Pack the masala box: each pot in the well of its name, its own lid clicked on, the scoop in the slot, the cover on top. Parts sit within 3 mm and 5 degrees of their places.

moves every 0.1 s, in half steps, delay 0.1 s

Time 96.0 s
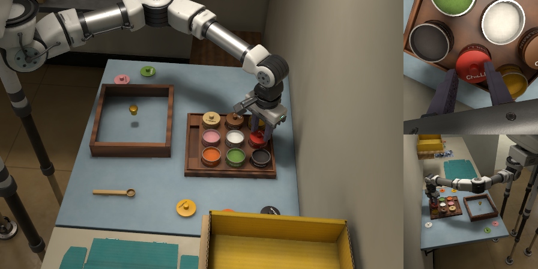C550 R545744456500600500431500573036e471677508

R508492396
R509498393
R510500395
R510504395
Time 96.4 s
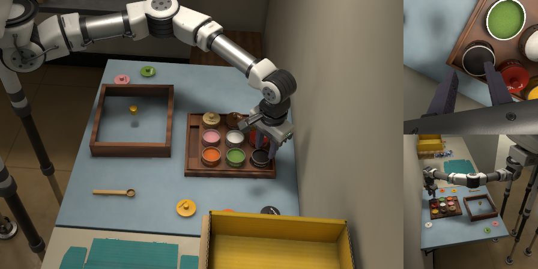C550 R547741435500600500431500573036e477677492

R508510396
R508518396
R508534405
R507548418
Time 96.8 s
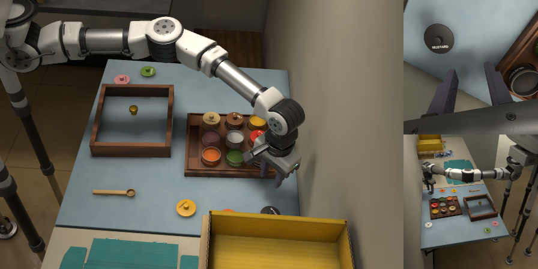C550 R549743413500600500431500573036e479680470

R505552447
R502544475
R502526495
hold
